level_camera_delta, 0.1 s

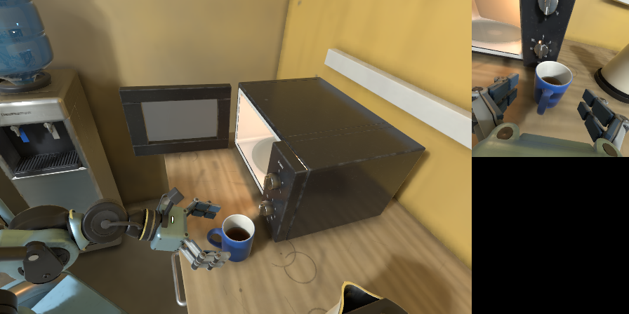R -4 513 340, 89 42 19, 21 0 -98, 120. Camera 590, 4 63 78, 100 -6 0

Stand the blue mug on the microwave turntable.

R523513504502500493488
